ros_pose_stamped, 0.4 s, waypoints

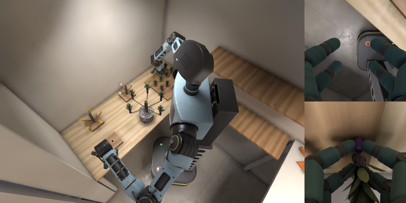R 208 -654 43, -26 -33 -91, 78 -62 0, 6, tips 19 -7 129, 19 15 128, -19 6 128, -19 -5 128. L 430 244 194, 0 0 -100, 0 -100 0, 39, tips 19 27 131, 19 -28 131, -19 -28 131, -19 28 131. Base. Camera 180 474 1201, 5 -55 -83, -99 -11 1
right_pose: {position: {x: 0.2084, y: -0.6544, z: 0.0431}, orientation: {x: 0.879, y: 0.425, z: -0.196, w: 0.094}}
right_gripper: {position: 0.0058}
right_thumb: {thumb_x: 0.0188, thumb_y: -0.0066, thumb_z: 0.1291}
right_index: {index_x: 0.0186, index_y: 0.0155, index_z: 0.1282}
right_middle: {middle_x: -0.0186, middle_y: 0.0059, middle_z: 0.1280}
right_ring: {ring_x: -0.0186, ring_y: -0.0047, ring_z: 0.1280}
left_pose: {position: {x: 0.4304, y: 0.2437, z: 0.1944}, orientation: {x: -1.000, y: 0.000, z: 0.001, w: 0.000}}
left_gripper: {position: 0.0388}
left_thumb: {thumb_x: 0.0186, thumb_y: 0.0275, thumb_z: 0.1312}
left_index: {index_x: 0.0186, index_y: -0.0275, index_z: 0.1309}
left_middle: {middle_x: -0.0186, middle_y: -0.0275, middle_z: 0.1309}
left_ring: {ring_x: -0.0186, ring_y: 0.0276, ring_z: 0.1312}
base: {forward: 0.0000, left: 0.0000, turn_left: 0.000}

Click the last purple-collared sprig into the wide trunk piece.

right_pose: {position: {x: 0.2106, y: -0.6411, z: 0.0903}, orientation: {x: 0.882, y: 0.419, z: -0.196, w: 0.093}}
right_gripper: {position: 0.0000}
right_thumb: {thumb_x: 0.0188, thumb_y: 0.0059, thumb_z: 0.1230}
right_index: {index_x: 0.0186, index_y: -0.0013, index_z: 0.1214}
right_middle: {middle_x: -0.0186, middle_y: -0.0115, middle_z: 0.1186}
right_ring: {ring_x: -0.0186, ring_y: 0.0132, ring_z: 0.1180}
left_pose: {position: {x: 0.4304, y: 0.2435, z: 0.1944}, orientation: {x: -1.000, y: 0.000, z: 0.001, w: 0.000}}
left_gripper: {position: 0.0391}
left_thumb: {thumb_x: 0.0186, thumb_y: 0.0279, thumb_z: 0.1313}
left_index: {index_x: 0.0186, index_y: -0.0277, index_z: 0.1317}
left_middle: {middle_x: -0.0186, middle_y: -0.0277, middle_z: 0.1317}
left_ring: {ring_x: -0.0186, ring_y: 0.0276, ring_z: 0.1315}
